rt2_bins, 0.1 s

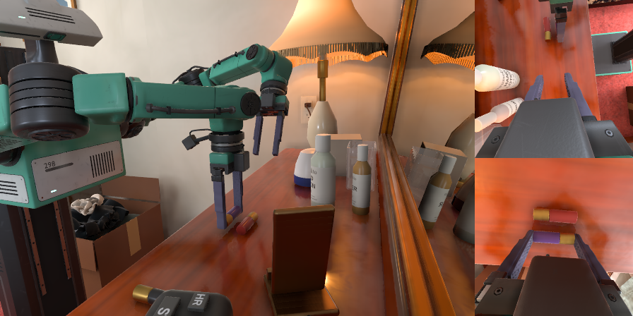R 454 62 824, -1 0 -100, -1 -100 0, 71. L 480 228 928, 0 -48 -87, -100 0 0, 38. Camera 713 -472 1076, -39 89 -22, 92 39 -5

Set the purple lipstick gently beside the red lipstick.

0 131 129 126 128 128 128 47 128 128 128 128 128 128 132
